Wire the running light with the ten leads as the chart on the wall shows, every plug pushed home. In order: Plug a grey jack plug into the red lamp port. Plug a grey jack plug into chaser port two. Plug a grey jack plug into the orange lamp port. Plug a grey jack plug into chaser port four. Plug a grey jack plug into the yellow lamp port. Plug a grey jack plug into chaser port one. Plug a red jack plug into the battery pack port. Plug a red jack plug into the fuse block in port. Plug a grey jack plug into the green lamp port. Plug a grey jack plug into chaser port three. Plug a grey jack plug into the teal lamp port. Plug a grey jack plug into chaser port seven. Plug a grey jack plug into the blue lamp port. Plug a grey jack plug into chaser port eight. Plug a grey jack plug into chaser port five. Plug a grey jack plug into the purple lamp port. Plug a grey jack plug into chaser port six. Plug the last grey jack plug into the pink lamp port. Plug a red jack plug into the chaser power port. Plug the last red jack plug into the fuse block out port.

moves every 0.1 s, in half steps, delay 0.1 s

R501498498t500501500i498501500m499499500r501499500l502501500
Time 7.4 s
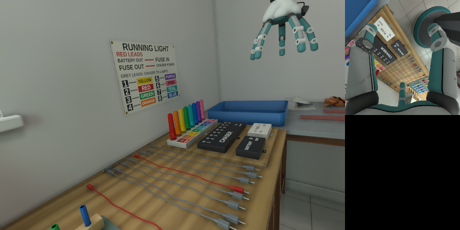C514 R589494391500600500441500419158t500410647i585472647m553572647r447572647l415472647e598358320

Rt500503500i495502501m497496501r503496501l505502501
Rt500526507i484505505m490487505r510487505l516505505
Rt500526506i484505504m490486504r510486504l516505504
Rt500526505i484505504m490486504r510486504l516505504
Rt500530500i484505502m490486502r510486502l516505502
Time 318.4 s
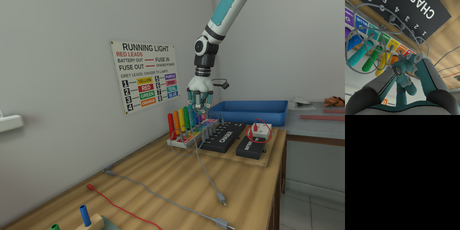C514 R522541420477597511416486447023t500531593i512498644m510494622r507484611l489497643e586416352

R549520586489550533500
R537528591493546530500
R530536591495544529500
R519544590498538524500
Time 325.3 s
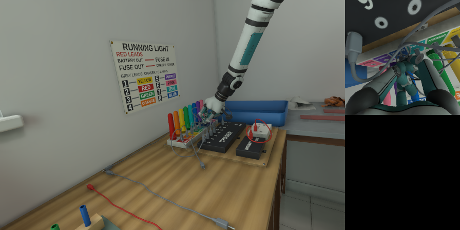C514 R533564457450579536424440525023t500531593i511502641m510494622r507485611l488501641e591435377

Rl494497500
Ri506497500l494497500
Ri507495503l493496503
Ri504495504l497496504
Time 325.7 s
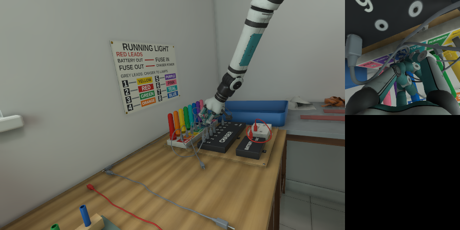C514 R533565457450579536424440525023t500531593i518499641m510494622r507484610l482498641e591435378

Ri499497503l501498503
Ri498499502l503499502
Ri499499502l501499502
hold
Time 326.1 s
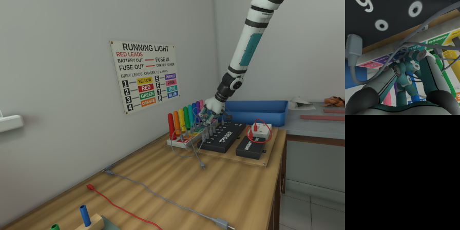C514 R533565457450579536424440525023t500531593i520494646m510494622r507484611l481494646e591435378

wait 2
R500492500494502499500
R497488501487506495500
R496484503484506491500
R496484503484506491500r506498489
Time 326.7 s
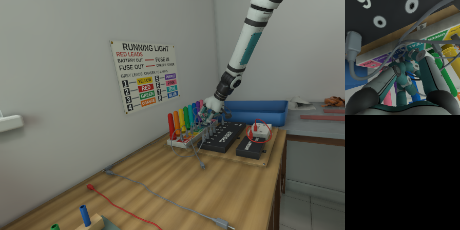C514 R533564457453582532423444531023t500531593i520494647m510494622r507484610l481494646e591435377

R497486501486506492500
R500492500491504495500
hold
hold
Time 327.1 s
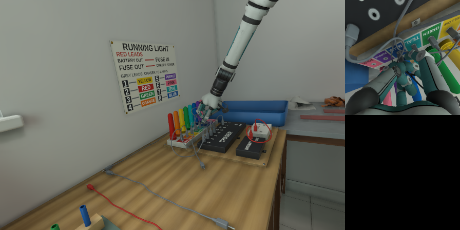C514 R532562458458587527422450537023t500531592i520494647m510494622r507485611l481494646e590435377

R500494500493502496500
R499488502488504493500
R499488502488504493500
R500494500491504495500
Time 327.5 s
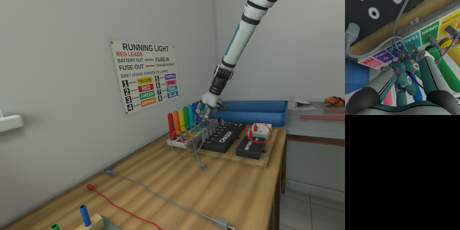C514 R532561458460589523421454541023t500531593i520494647m510494622r507484610l481494646e590435377

R500496500
hold
hold
Ri493502500l507502500
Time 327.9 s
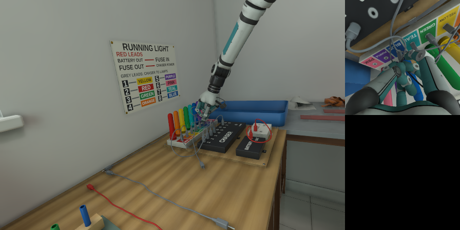C514 R532560458463591520421457544023t500531592i520494647m510494622r507485611l481494646e589435377

hold
Ri493502500
Ri491503497l509503498
Ri490503496l510503497
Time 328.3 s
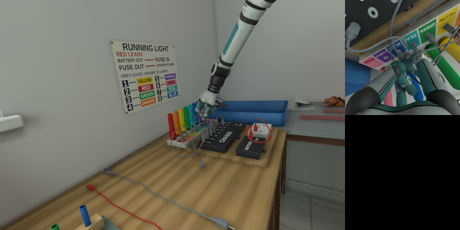C514 R532560458463590520421457544023t500531593i513496647m510494622r507484610l487496646e589435377

Ri489503495l510503496
Ri488503494l510503495
Ri488503493
hold
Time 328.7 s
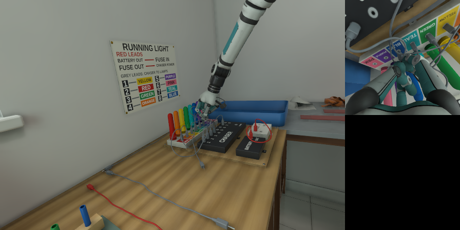C514 R532560458463590520421457544023t500531592i510498646m510494622r507485611l491500646e589435377

Rl514500492
Rl515500491
hold
hold
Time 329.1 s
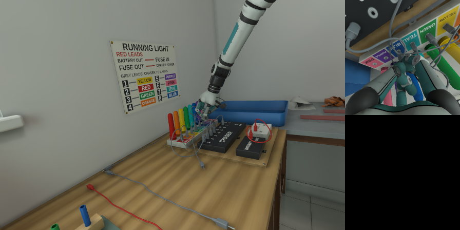C514 R532560458463590520421457544023t500531593i510498646m510494622r507485610l491500645e589435377

R503500499501500498500l513500492
R502504501
R503510499
R505514498
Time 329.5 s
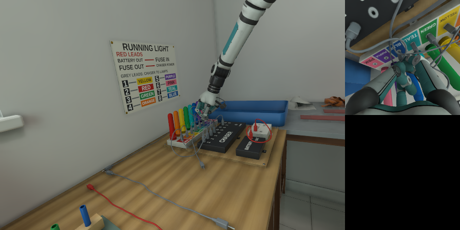C514 R532561458463591521421458544023t500531593i510499646m510494622r507484611l492501645e589436377

R506516497
R506518497i489498495l512497494
R506520497l511496495
R507520495i489495496l510495496
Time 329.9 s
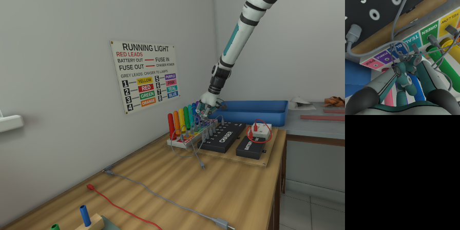C514 R532562458463590521421457544023t500531593i511503645m509494622r507485611l493503643e589436378

R507520495
R506516497i488497495l513498493
R507512495
hold
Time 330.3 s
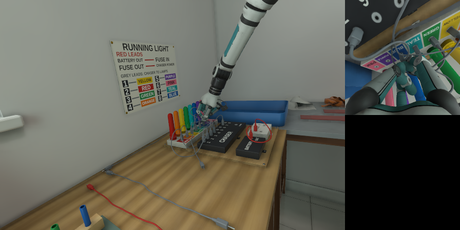C514 R533563458463590521421457544023t500531593i511504645m509494622r507484610l493504644e589436378

R506512494
hold
hold
R505510496
R505508496
R505506496
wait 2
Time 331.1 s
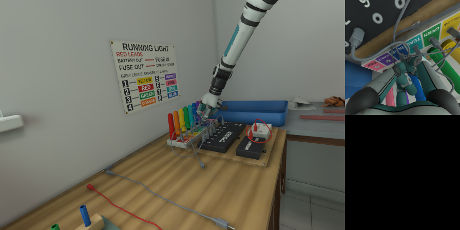C514 R533563458463590521421457544023t500531593i511504645m509494622r507484610l493504644e590436378

Ri506498501l494498501
hold
Rl494498501
Ri506497500l494498500
Ri506496500l494497500
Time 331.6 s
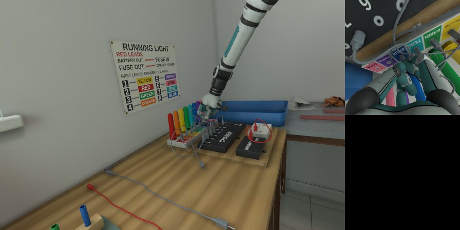C514 R534564457463591521421458544023t500531592i516503646m510494622r507485611l487502644e590437378

Ri505494501l493494502
Ri502494501l495494502
Ri500495501l497495502
Ri499497501l499497501
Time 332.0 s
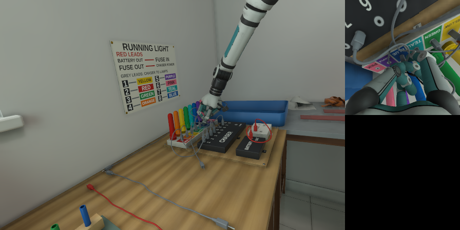C514 R534564457463591521420458544023t500531593i521497646m510494622r507484610l481497645e590436378

Rl500498501
Ri499499500
hold
R501496498
R505482496
R507468495
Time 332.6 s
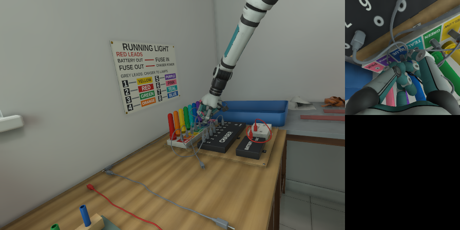C514 R534563457463591521420458544023t500531593i520494646m510494622r507485610l481494646e590435377

R511448492
R514436492
R514434492
R511444492
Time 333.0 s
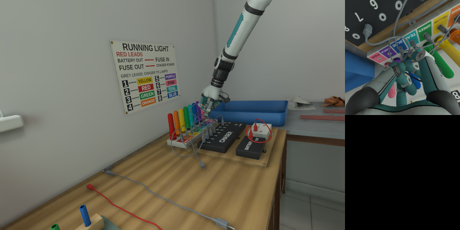C514 R536552456463591521421458544023t500531593i520494646m510494622r507484610l481494647e592430374

R507464495
R504480497
hold
hold
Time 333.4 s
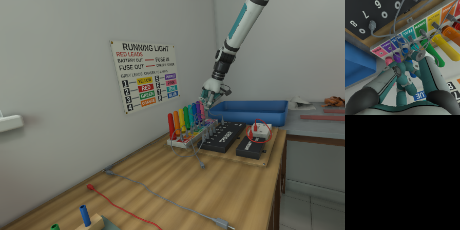C514 R537545455463591521421458544023t500531592i520494646m510494622r507485611l481494647e594425370

hold
R501486498
R499470493
R492448468496502500500
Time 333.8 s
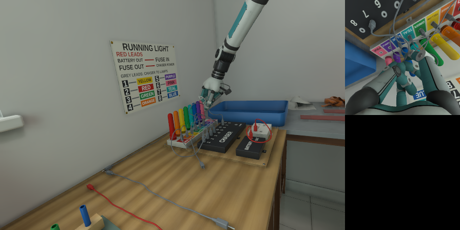C514 R537544455463591521421458544023t500531593i520494646m510494622r507484610l481494647e595425369

R486438442488504500500
R478452420475512500500
R473476408461518497500
R469500403454520493500
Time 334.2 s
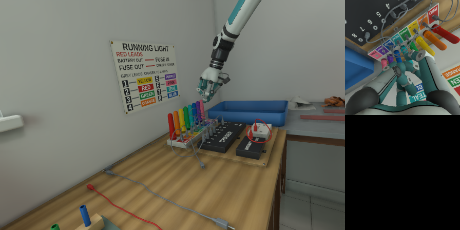C514 R533534441464593511424464554023t500531592i520494646m510494622r507485611l481494647e596418361

R469514403453522490500
R469524401455524487500
R469530401457526483500
R469536406460526478500
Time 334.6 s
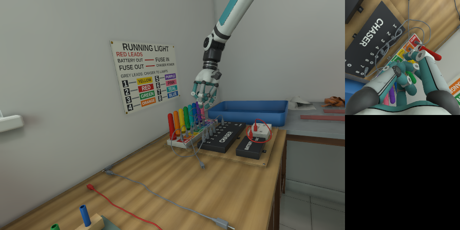C514 R526538417473595483435495576023t500531593i520494646m510494622r507484610l481494647e590419360

R470542409463526475500
R469548410467528473500
R470552413471528470500
R471560416474526468500
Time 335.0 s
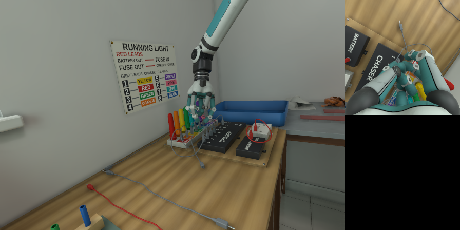C514 R519548397487592464454527585023t500531592i520494646m510494622r507485611l481494647e579426361

R472564421477526467500
R477570430482526465500
R481572444488524468500
R489564462491518475500
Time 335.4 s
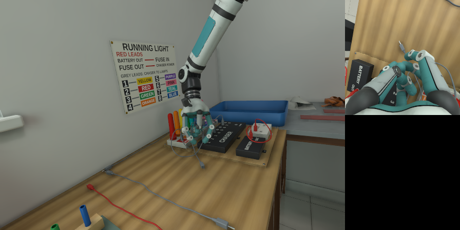C514 R514561383501588453477545586023t500531593i520494646m510494622r507485610l481494647e570434362

R495550479495512484500
R499530490498506492500
R499514497
hold
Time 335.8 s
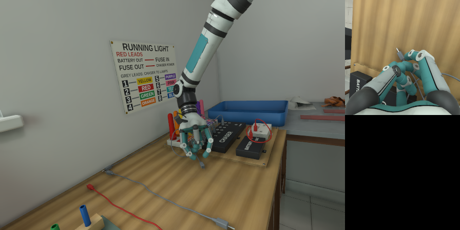C514 R513571379507586450489550586023t500531593i520494646m510494622r507485610l481494647e563444363

hold
hold
R503498499
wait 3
R504504497
R506512494
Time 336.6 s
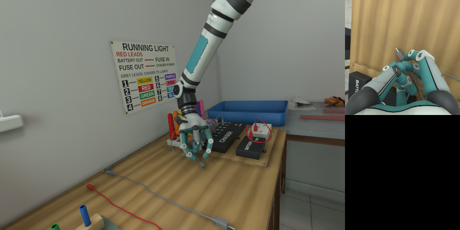C514 R513571379507586450489550586023t500531593i520494646m510494622r507484610l481494647e563444364

R507520490
R507522490502502501500
R507516492
hold
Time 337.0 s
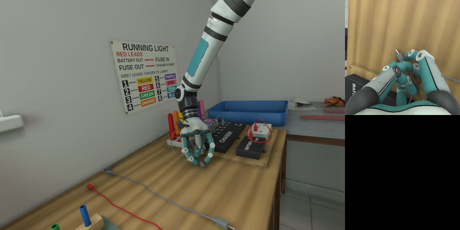C514 R514576377506587450489550586023t500531592i520494646m510494622r507485611l481494647e562445364

R503500499
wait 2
Rl499500501
R501498498
Ri499499501l498499501
R503498499i500500501
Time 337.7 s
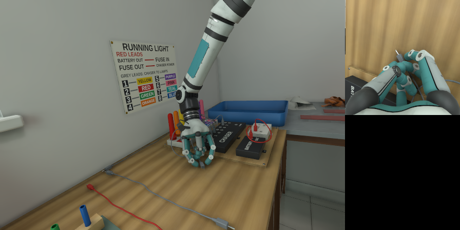C514 R514576377506587451489550586023t500531592i519494646m510494622r507485611l481494647e562445364

R502498501
R502498501i500501500l499500500
Ri500501499l501501500
hold
Ri495502499l507502500
Ri487504494l499500499
Ri487504493l508503498
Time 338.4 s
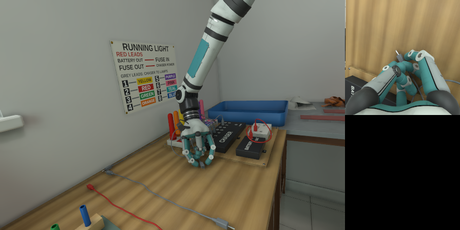C514 R514576377506587451489550586023t500531593i519494646m510494622r507484610l481493648e562445364

Ri487504492l514505493
Ri489503493l514505492
Ri488503493l513505492
Ri488502492l513504492
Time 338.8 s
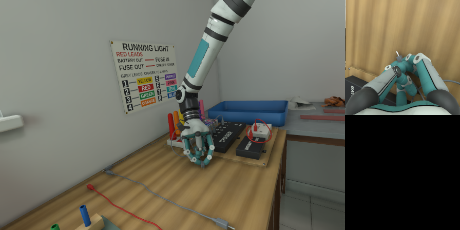C514 R514576377506587451489550586023t500531592i509499641m510494622r507485611l486496646e562445364

Ri488501492l514503492
hold
hold
R502486501
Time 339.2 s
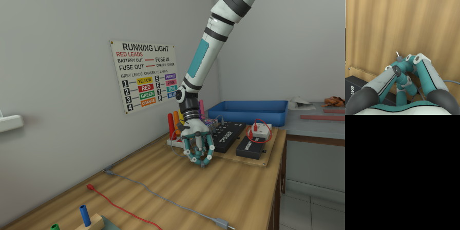C514 R514576377506587451489550586023t500531593i508500641m509494622r507484610l486497645e562445364

R499468506
R489440521
R480418537
R472408555500498504500
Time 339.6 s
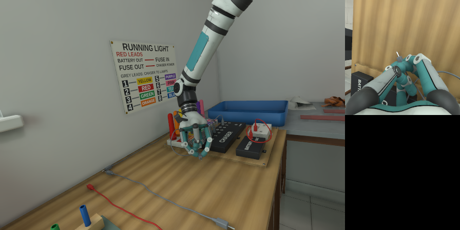C514 R512567380506587451489549586023t500531592i508500641m509494622r507485611l486497645e564442363

R469410570500494512500
R473418579503488524500
R479428580506480540500
R486438579512474550500
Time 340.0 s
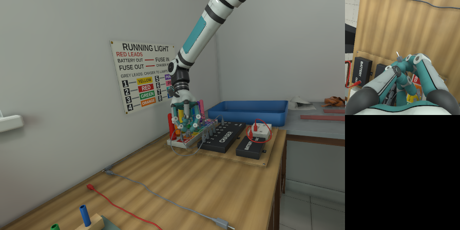C514 R505547397495588453473544586023t500531593i508500641m509494622r507484610l486497645e570438365

R493442580519472553500
R501450578526468553500
R508454577533466552500
R518462576541464550500
